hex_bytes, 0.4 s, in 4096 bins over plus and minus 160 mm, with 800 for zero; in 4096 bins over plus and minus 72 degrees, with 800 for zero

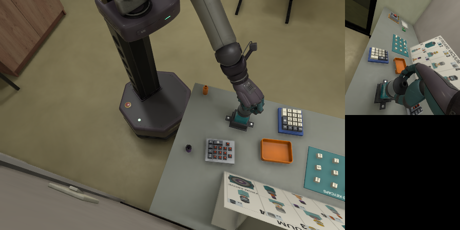R 224 735 397, 1 100 2, 71 0 -71, 44, tips 15 17 124, 25 76 125, 7 76 125, -10 42 56, -22 42 51. Base. Camera 891, -6 89 44, 100 7 0

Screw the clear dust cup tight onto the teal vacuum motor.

7F4805813806802A2CB248008008008008008007FA80E80A7F58147FD800800800800800800
